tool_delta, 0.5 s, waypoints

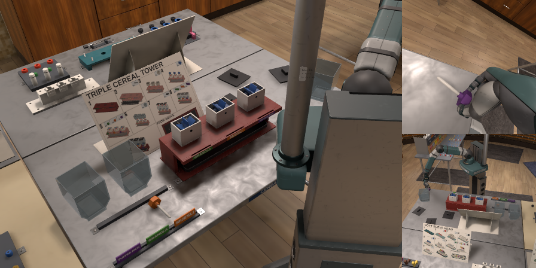R 625 985 1255, -54 84 -10, 81 55 22, 20, tips 15 22 124, 15 71 125, 6 43 73. Base. Camera 1811, -3 66 75, 100 4 0

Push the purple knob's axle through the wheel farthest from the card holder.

R501492487500500500483t501519495i502481496m500500495 B500500500
